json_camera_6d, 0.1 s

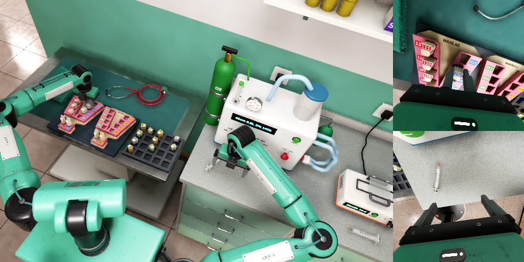R 126 145 1138, -11 58 81, 93 36 -13, 110. L -536 -133 1475, -11 57 81, 96 27 -5, 22. Camera 1248, 11 -58 -81
{"right": {"position": [0.126, 0.145, 1.138], "rotation": [0.363, -0.734, 0.574, 0.926, 0.355, -0.131], "gripper": 0.110}, "left": {"position": [-0.536, -0.133, 1.475], "rotation": [0.247, -0.777, 0.579, 0.962, 0.267, -0.051], "gripper": 0.022}}

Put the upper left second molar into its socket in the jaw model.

{"right": {"position": [0.126, 0.145, 1.138], "rotation": [0.363, -0.734, 0.574, 0.925, 0.356, -0.130], "gripper": 0.110}, "left": {"position": [-0.536, -0.127, 1.482], "rotation": [0.248, -0.774, 0.582, 0.962, 0.266, -0.057], "gripper": 0.018}}
